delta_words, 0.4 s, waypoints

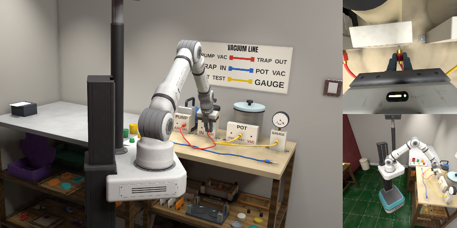R 234 574 1901, 17 93 31, 89 -1 -45, 16. Base. Camera 636, 1 25 97, 100 -4 0

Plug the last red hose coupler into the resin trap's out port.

R right 14 away 27 tipaway 0 close 16 B500500500
